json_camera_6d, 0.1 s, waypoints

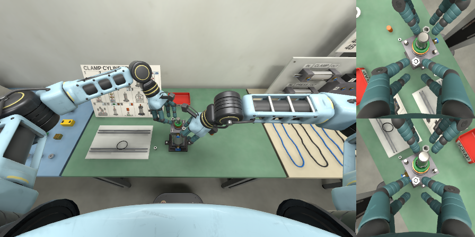R 40 52 498, -39 35 85, 47 -72 51, 22, tips 19 -19 131, 19 19 131, -19 20 131, -19 -19 131. L -40 -2 537, 39 70 60, -48 71 -52, 23, tips 18 20 131, 19 -19 131, -19 -19 131, -19 19 131. Base. Head 0 54. Camera 623, 0 -58 -81
{"right": {"position": [0.040, 0.052, 0.498], "rotation": [-0.792, -0.600, -0.115, 0.469, -0.719, 0.513], "gripper": 0.022, "thumb": [0.019, -0.019, 0.131], "index": [0.019, 0.019, 0.131], "middle": [-0.019, 0.020, 0.131], "ring": [-0.019, -0.019, 0.131]}, "left": {"position": [-0.040, -0.002, 0.537], "rotation": [0.786, 0.081, -0.613, -0.477, 0.710, -0.518], "gripper": 0.023, "thumb": [0.018, 0.020, 0.131], "index": [0.019, -0.019, 0.131], "middle": [-0.019, -0.019, 0.131], "ring": [-0.019, 0.019, 0.131]}, "base": [0.000, 0.000, 0.000], "head": [0.000, 0.948]}

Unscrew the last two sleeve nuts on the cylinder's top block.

{"right": {"position": [0.029, 0.058, 0.492], "rotation": [-0.286, -0.950, 0.125, 0.947, -0.261, 0.186], "gripper": 0.020, "thumb": [0.019, -0.016, 0.131], "index": [0.019, 0.017, 0.131], "middle": [-0.019, 0.018, 0.131], "ring": [-0.019, -0.017, 0.131]}, "left": {"position": [-0.027, -0.010, 0.542], "rotation": [0.288, 0.421, -0.860, -0.947, 0.257, -0.191], "gripper": 0.021, "thumb": [0.018, 0.018, 0.131], "index": [0.019, -0.017, 0.131], "middle": [-0.019, -0.017, 0.131], "ring": [-0.019, 0.017, 0.131]}, "base": [0.000, 0.000, 0.000], "head": [0.001, 0.943]}
